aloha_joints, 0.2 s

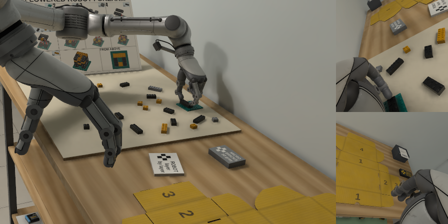R joints 60 110 -47 117 -86 60 -148, 493 -400 280, 0 0 -100, 100 0 0, 104, tips 9 -10 133, 25 112 135, 7 113 135, -11 113 131. L joints 44 59 -31 72 96 -71 -42, 701 444 27, -6 -5 -100, -62 78 0, 25, tips 15 -21 122, 17 -76 124, 7 -48 68, -11 -46 60. Torso joints 670. Base. Camera 619 -997 598, 2 92 -39, 100 2 8
[0.776, 1.036, -0.538, 1.250, 1.676, -1.236, -0.731, 0.25, 0.015, -0.021, 0.122, 0.017, -0.076, 0.124, 0.007, -0.048, 0.068, -0.011, -0.046, 0.060, 1.047, 1.921, -0.824, 2.050, -1.503, 1.056, -2.581, 1.00, 0.009, -0.010, 0.133, 0.025, 0.112, 0.135, 0.007, 0.113, 0.135, -0.011, 0.113, 0.131, 0.670, 0.000, 0.000, 0.000]

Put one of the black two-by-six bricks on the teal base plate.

[0.773, 1.033, -0.539, 1.247, 1.674, -1.232, -0.734, 0.10, 0.016, -0.029, 0.121, 0.018, -0.068, 0.121, 0.007, -0.048, 0.068, -0.011, -0.046, 0.060, 1.047, 1.921, -0.824, 2.049, -1.503, 1.056, -2.581, 1.00, 0.009, -0.010, 0.133, 0.025, 0.112, 0.135, 0.007, 0.113, 0.135, -0.011, 0.113, 0.131, 0.670, 0.000, 0.000, 0.000]
